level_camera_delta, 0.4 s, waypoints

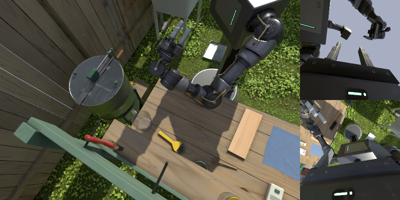R 137 343 733, 0 100 0, -27 0 96, 110. L 67 552 563, 61 -49 62, -50 -85 -18, 55. Camera 1082, -14 91 39, 99 15 0

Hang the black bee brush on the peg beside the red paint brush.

R500500500 L527593557464483539500
